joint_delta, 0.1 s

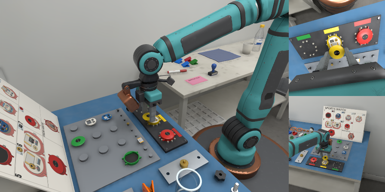R joints 3 -10 120 0 69 -14, 535 -21 859, 1 0 -100, -20 98 0, 48. Camera 707 527 1302, -23 -82 -53, -96 29 -3

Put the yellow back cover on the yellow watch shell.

R510485530498487491498
